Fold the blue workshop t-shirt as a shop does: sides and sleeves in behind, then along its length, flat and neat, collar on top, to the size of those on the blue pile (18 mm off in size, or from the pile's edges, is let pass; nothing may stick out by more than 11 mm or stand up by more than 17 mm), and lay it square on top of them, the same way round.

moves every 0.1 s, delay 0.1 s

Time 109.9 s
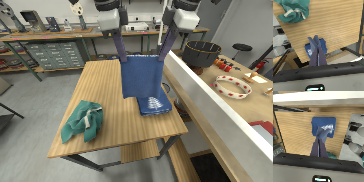C545 R527550347485596525506526404005e595507286 L489550345512596526494474597006e422490281 E500545

R505498515504499501500 L505498513505498500500
R505499515505498501500 L505499514505498500500
R506498515505498500500 L506499513505498500500
R505498516505498500500 L506498513505498500500
R505499516505499500500 L505498514505499501500e510497500
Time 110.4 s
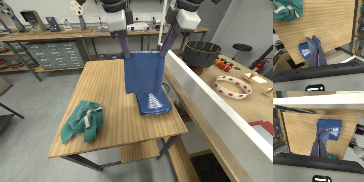C545 R530549356483593532509534406005e595508286 L492550352511593535491466594006e426490282 E500545

R505499515505499500500 L505499514505499501500
R506499515505498501500 L505498513505498500500
R506499516505498501500 L505499513505498500500
R505499516505498501500 L505499513504498500500
R504499515504499500500 L505499513504498500500
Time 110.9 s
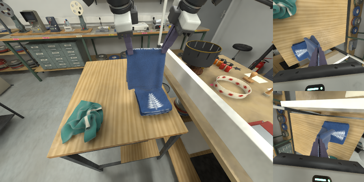C545 R533549364481590539511542410005e597510286 L495549360509590542489459590006e431490283 E500545

R504499514504499500500 L505500513505498501500
R504499514505498500500 L505499512505499501500
R505499514505499501500 L505499512504499500500
R505499513504499501500 L504499512504498500500
R504499513504498500500 L504500511504498501500
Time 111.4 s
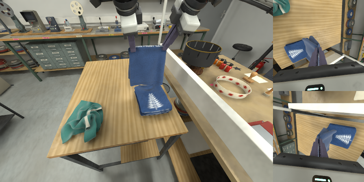C545 R536549372479587545512548413005e597512287 L498549366507587549487452587006e436491285 E500545

R504499512504498500500 L505499511505499501500
R504500512504499501500e501500500 L504499510504499500500
R504500512504499501500 L504500509503499500500
R504499510503499500500 L504500509504499500500
R503500509503499500500 L503499509504499501500
